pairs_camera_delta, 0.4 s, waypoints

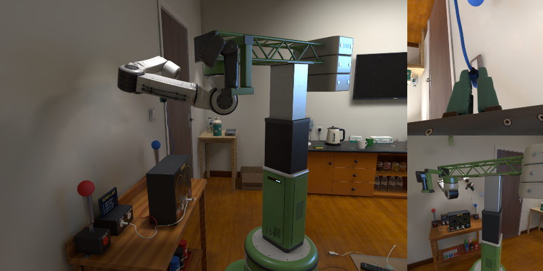R -238 -213 1412, -33 55 77, -88 12 -46, 13. Base. Camera 1376, -3 -98 -20

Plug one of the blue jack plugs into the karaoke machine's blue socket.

position x=+142 y=+52 z=+1 rotation rx=-8.9 ry=-0.8 rz=-5.0 grip=-13 | base forward=+0 left=+0 turn_left=+0.0
